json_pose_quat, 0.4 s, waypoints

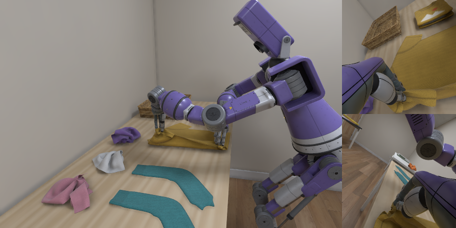R 321 98 845, 3 40 -92, 8 91 40, 0, tips 14 51 120, 20 55 126, 2 55 125, -13 50 122. L 632 104 898, -2 6 -100, -32 94 7, 0, tips 16 -38 126, 21 -51 126, 8 -52 126, -12 -47 122. Base. Camera 268 1154 1333, 27 -91 -30, -96 -28 -3
{"right": {"position": [0.321, 0.098, 0.845], "rotation": [0.009, 0.041, 0.978, 0.205], "gripper": 0.000, "thumb": [0.014, 0.051, 0.120], "index": [0.020, 0.055, 0.126], "middle": [0.002, 0.055, 0.125], "ring": [-0.013, 0.050, 0.122]}, "left": {"position": [0.632, 0.104, 0.898], "rotation": [0.004, 0.163, -0.986, -0.033], "gripper": 0.000, "thumb": [0.016, -0.038, 0.126], "index": [0.021, -0.051, 0.126], "middle": [0.008, -0.052, 0.126], "ring": [-0.012, -0.047, 0.122]}, "base": [0.000, 0.000, 0.000]}

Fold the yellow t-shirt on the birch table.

{"right": {"position": [0.321, 0.096, 0.845], "rotation": [0.008, 0.042, 0.975, 0.218], "thumb": [0.020, 0.076, 0.104], "index": [0.020, 0.032, 0.114], "middle": [0.004, 0.043, 0.119], "ring": [-0.013, 0.049, 0.122]}, "left": {"position": [0.632, 0.099, 0.899], "rotation": [0.003, 0.157, -0.987, -0.034], "thumb": [0.021, -0.081, 0.101], "index": [0.019, -0.026, 0.113], "middle": [0.005, -0.039, 0.119], "ring": [-0.012, -0.048, 0.122]}}
